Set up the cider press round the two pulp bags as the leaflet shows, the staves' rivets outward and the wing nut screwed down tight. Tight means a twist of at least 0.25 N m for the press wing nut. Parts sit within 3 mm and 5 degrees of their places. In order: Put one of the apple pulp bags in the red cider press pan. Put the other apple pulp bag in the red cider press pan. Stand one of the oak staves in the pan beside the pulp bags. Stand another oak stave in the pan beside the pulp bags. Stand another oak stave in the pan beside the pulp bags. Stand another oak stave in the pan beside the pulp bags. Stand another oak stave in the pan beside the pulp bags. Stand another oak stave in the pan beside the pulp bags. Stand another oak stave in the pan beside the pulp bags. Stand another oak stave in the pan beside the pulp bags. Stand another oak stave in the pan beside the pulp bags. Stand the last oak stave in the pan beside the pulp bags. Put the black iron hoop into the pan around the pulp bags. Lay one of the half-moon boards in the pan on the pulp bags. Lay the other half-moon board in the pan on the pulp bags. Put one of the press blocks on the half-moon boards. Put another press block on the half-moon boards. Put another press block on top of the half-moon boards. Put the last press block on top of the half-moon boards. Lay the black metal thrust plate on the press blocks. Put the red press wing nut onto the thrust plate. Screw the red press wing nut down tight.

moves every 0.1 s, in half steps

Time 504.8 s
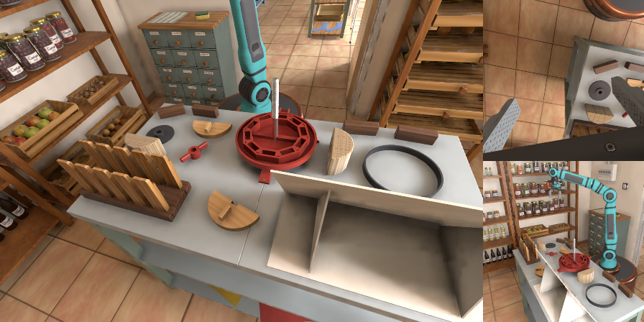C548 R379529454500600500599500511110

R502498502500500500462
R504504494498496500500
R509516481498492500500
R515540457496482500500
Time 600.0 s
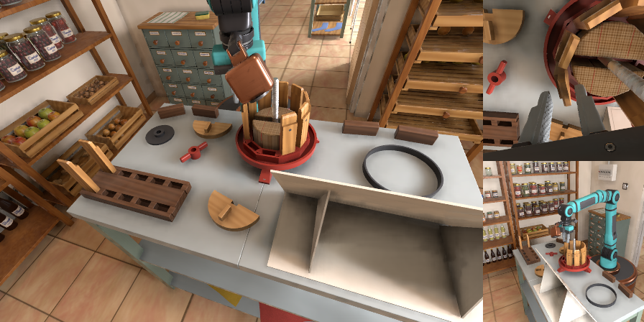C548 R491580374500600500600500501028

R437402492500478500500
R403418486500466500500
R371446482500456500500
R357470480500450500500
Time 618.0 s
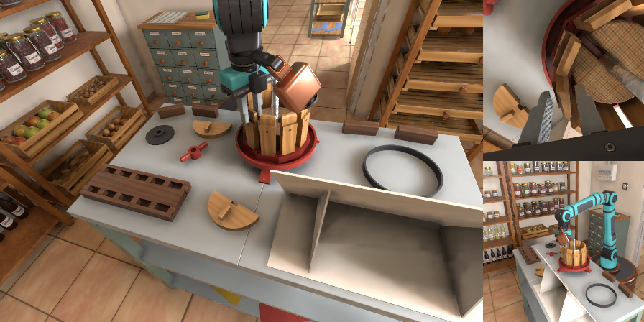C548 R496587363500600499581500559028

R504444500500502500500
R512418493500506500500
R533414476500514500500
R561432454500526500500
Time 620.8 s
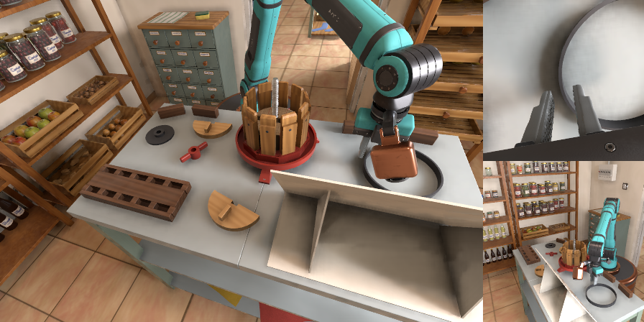C548 R570619352500600500592500460024

hold
R496512502
R496526502498498500500
R496536502
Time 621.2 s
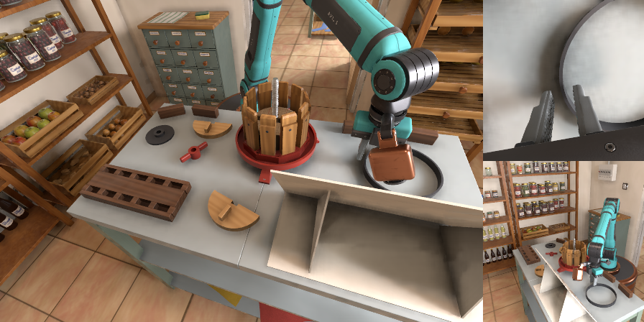C548 R569622352500600500592500460024

R498532502
R498520502500500500500
hold
R498500502
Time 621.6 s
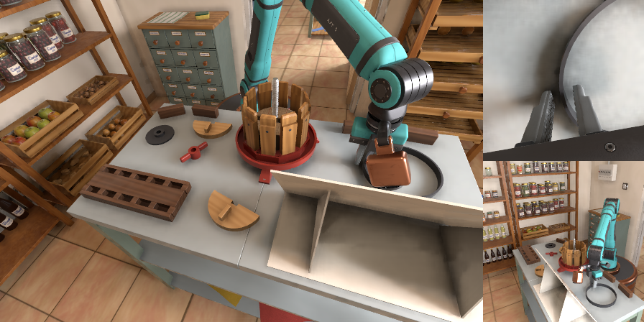C548 R569625352500600499592500461024

R498496502500500500476
hold
hold
hold
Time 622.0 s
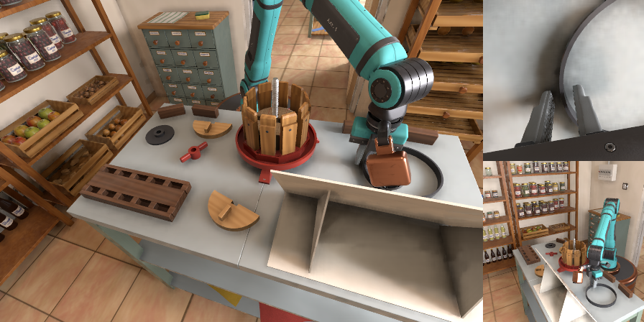C548 R569625353500600500592500461023

hold
hold
hold
hold
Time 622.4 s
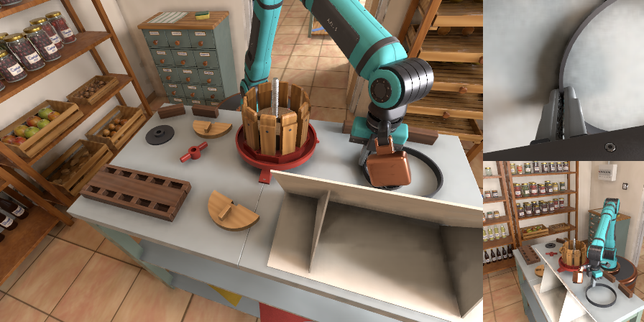C548 R569625353500600500592500461004

R498494500
R498480500
R496456502
R492418504
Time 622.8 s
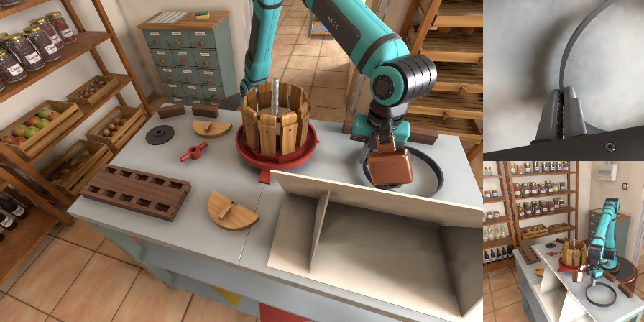C548 R569624352499600500592501460004

R485384509
R467360514
R451352519
R431356526500502500500
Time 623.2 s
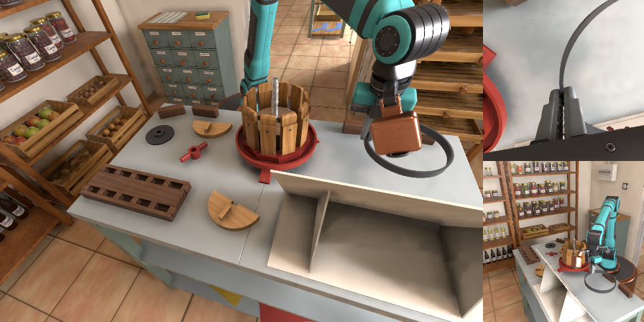C548 R563600355499600500592501461004

R418366533
R404378540500500502500
R392388542502500502500
R383398547
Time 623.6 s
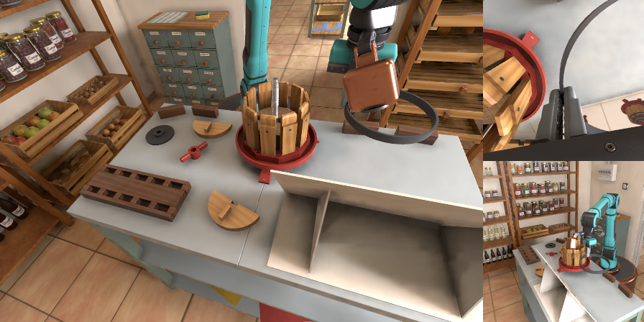C548 R548580361498600501592502460004

R377408549502500502500
R371418552500500504500
R367426554500500504500
R363436554
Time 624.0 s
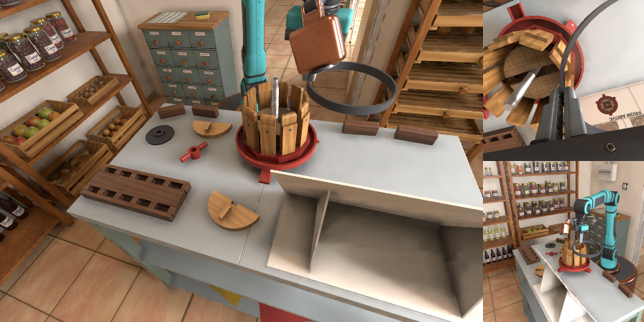C548 R526567369496600501592504460004

R359444556502500502500
R357460557502500504500
R359478556
R377514549500500504500
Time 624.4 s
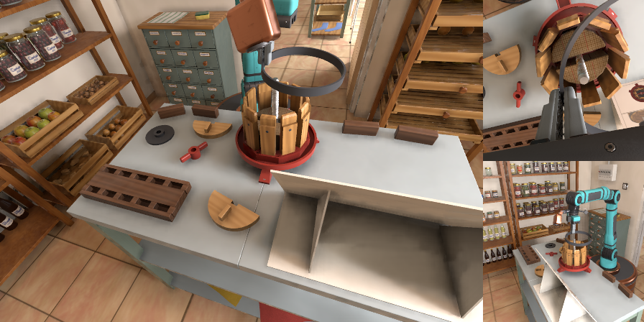C548 R502561378494600503592507460004

R402546540
R437562526500500502500
R469560514
R488538507
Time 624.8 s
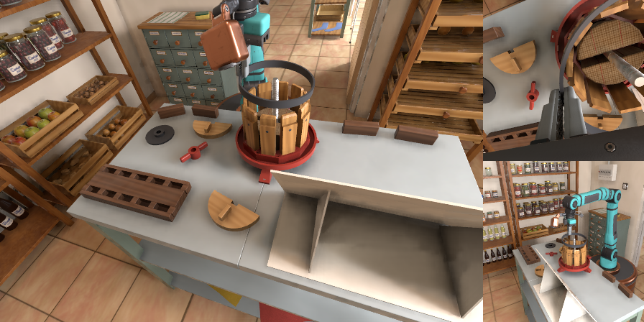C548 R492571382492600503591508460004

hold
hold
hold
hold
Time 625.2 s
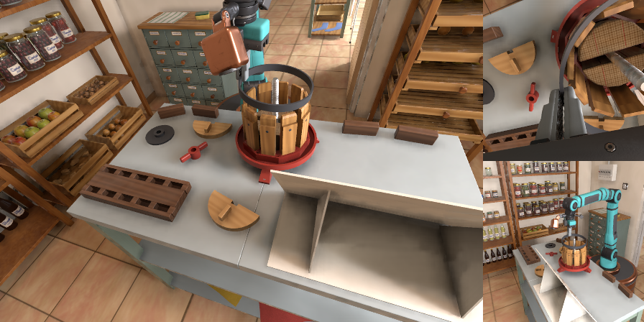C548 R492572382492600503591508460004

hold
hold
R504496504
hold
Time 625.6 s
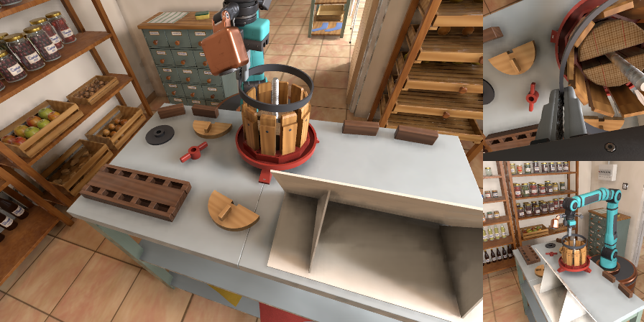C548 R492572382492600503591508460004

hold
hold
hold
R500508500498500496500
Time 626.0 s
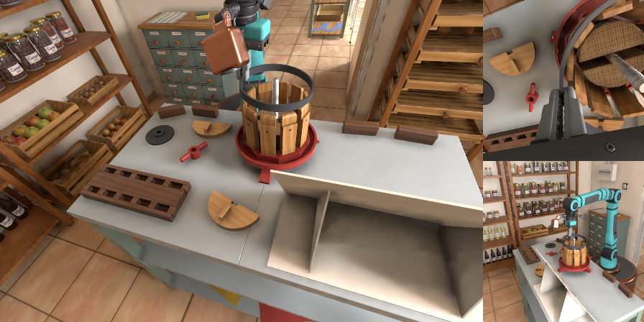C548 R492572383492600503591508460004

R500520500
R500532502
R500534502
R500534502
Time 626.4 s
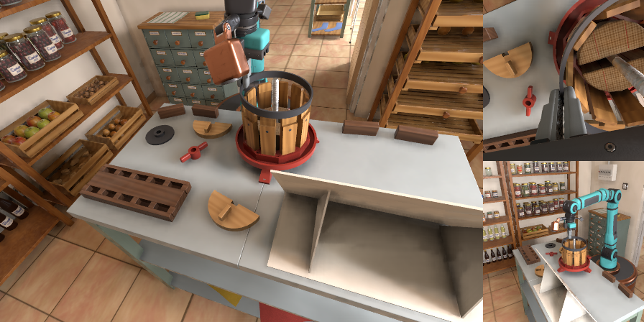C548 R492578383493600503592507460004

R500530502
R500518502
hold
R502498502
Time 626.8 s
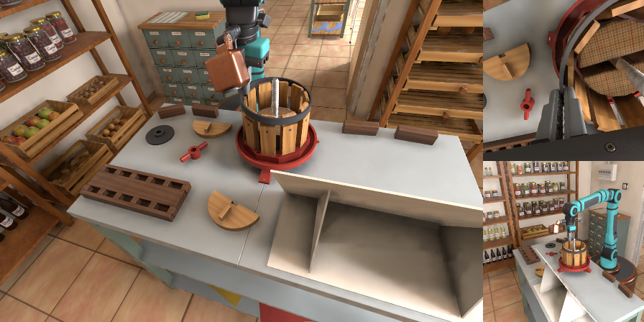C548 R492581383493600503592507460004

hold
hold
hold
R500498502498500500514
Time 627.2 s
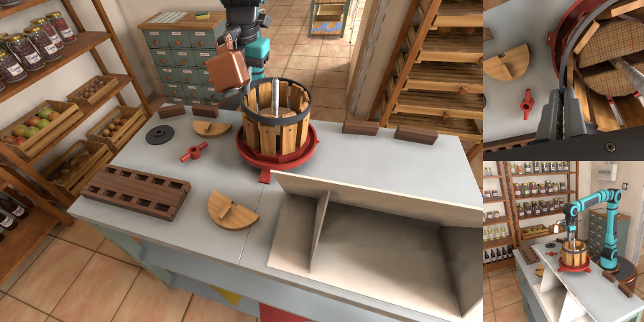C548 R492581382493600503592507460008

R500498502498500500512
R500498502
hold
R500496502
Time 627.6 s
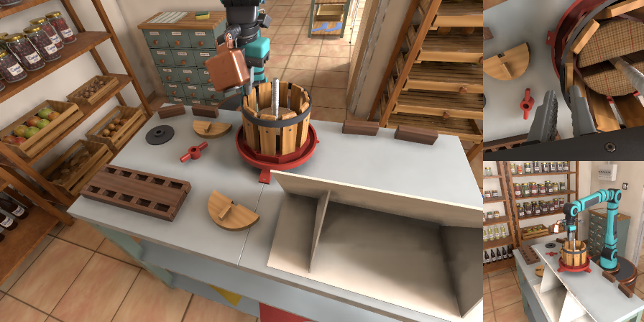C548 R492581382493600502592507460016

R500480502
R498464502
R488454507
R473462516500498498500
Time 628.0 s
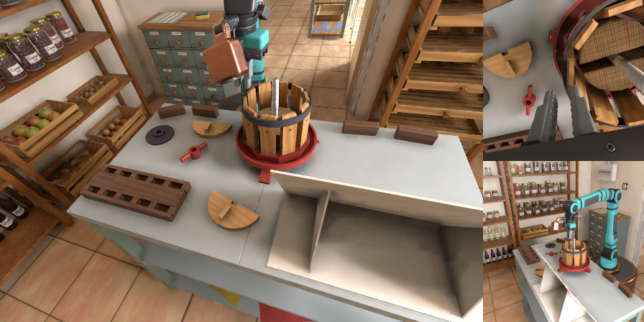C548 R491576383493600502592507460016

R448498527500494498500
R424540537500490496516
R410582541500488494500
R406604544498488494500
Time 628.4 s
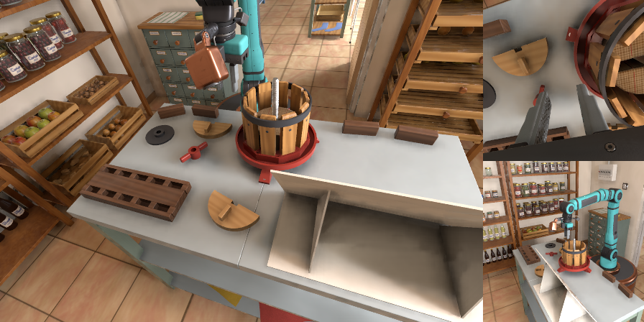C548 R479583388496600501594504465032

R408614544498490494500
R412618543498490496500
R418620541498490496500
R426616536498490498500
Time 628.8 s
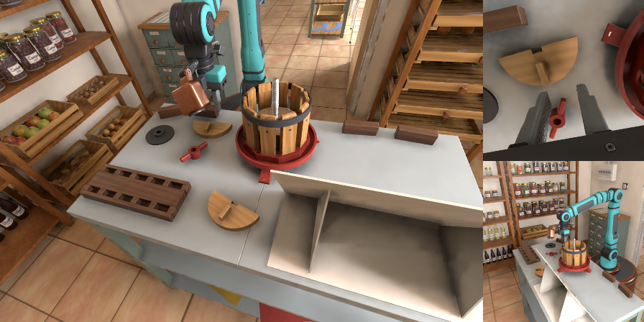C548 R464604395499600500596501471032

R446596527498492498500
R465570518
R485538509
R494516506
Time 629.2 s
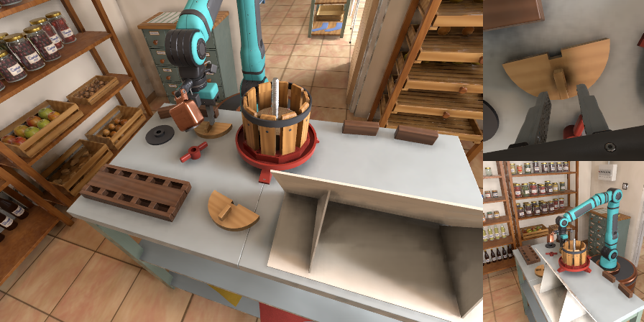C548 R458615398500600500597500474032

hold
hold
hold
R500512502
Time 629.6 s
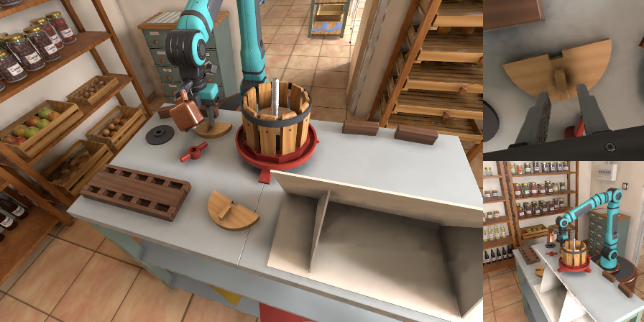C548 R458616398500600499596500474032

R500526502
R500536502
R502534502
R502522502
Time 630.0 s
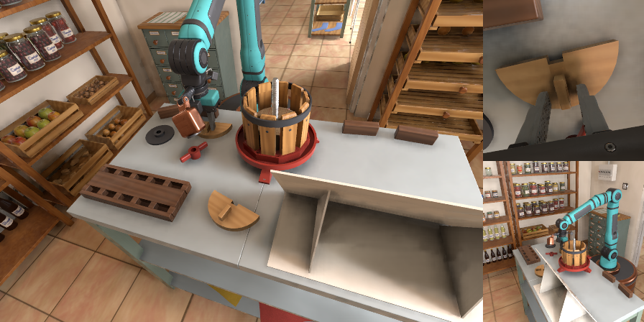C548 R458621398500600499596500474032

R502510502500498500468
hold
R500498502
hold
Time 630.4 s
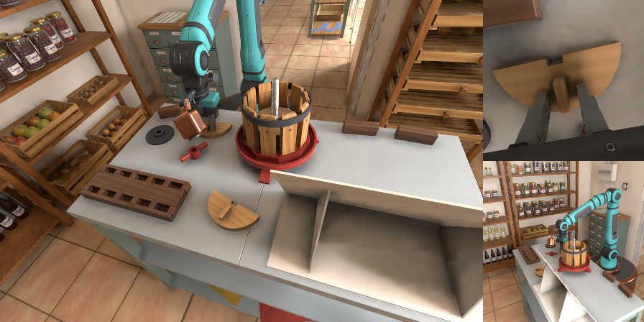C548 R458622398500600500597500475032

hold
hold
hold
hold
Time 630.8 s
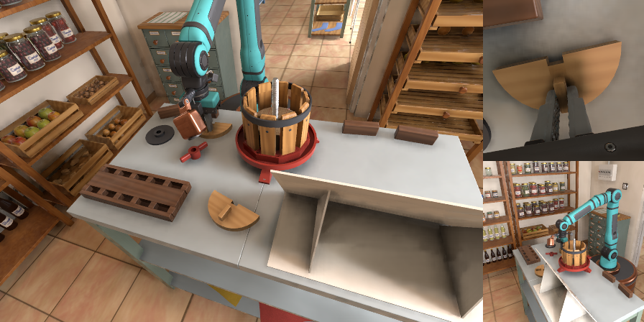C548 R457622398500600500597500475011

R502494502
R502476502
R502454500
R504416498
